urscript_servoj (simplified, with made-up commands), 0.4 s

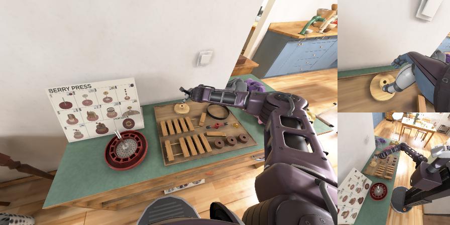R joints 85 50 -102 93 35 -50 114, 636 -216 930, 34 34 -88, 81 -58 9, 56, tips 12 5 105, 20 74 106, 6 73 106, -9 34 55, -18 33 50. Torso joints 661. Base. Camera 129 -18 1382, 67 -13 -74, -19 -98 0
servoj([1.4785, 0.8661, -1.7816, 1.6153, 0.6160, -0.8668, 1.9844])
rq_move(79)
set_thumb([0.012, 0.005, 0.105])
set_index([0.020, 0.074, 0.106])
set_middle([0.006, 0.073, 0.106])
set_ring([-0.009, 0.034, 0.055])
set_little([-0.018, 0.033, 0.050])
set_torso([0.661])
set_base([0.000, 0.000, 0.0000])

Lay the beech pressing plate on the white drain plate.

servoj([1.4729, 0.8701, -1.7728, 1.6056, 0.6901, -0.9106, 2.0564])
set_base([0.000, 0.000, -0.0001])
